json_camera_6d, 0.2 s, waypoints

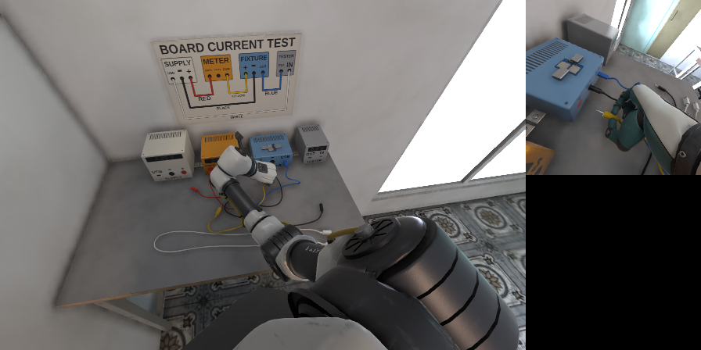R 5 11 863, -5 39 92, 99 -8 9, 0, tips 18 35 107, 19 55 108, 6 46 62, -10 43 55, -22 42 50. Base. Head -40 49. Camera 685, 0 -66 -75
{"arm": {"position": [0.005, 0.011, 0.863], "rotation": [-0.104, -0.916, 0.387, 0.993, -0.075, 0.089], "gripper": 0.000, "thumb": [0.018, 0.035, 0.107], "index": [0.019, 0.055, 0.108], "middle": [0.006, 0.046, 0.062], "ring": [-0.010, 0.043, 0.055], "little": [-0.022, 0.042, 0.050]}, "base": [0.000, 0.000, 0.000], "head": [-0.699, 0.848]}

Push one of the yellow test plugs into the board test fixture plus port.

{"arm": {"position": [0.004, -0.002, 0.875], "rotation": [-0.111, -0.913, 0.393, 0.992, -0.079, 0.096], "gripper": 0.000, "thumb": [0.019, 0.043, 0.103], "index": [0.021, 0.047, 0.103], "middle": [0.007, 0.045, 0.063], "ring": [-0.010, 0.043, 0.055], "little": [-0.022, 0.042, 0.050]}, "base": [0.000, 0.000, 0.000], "head": [-0.698, 0.849]}
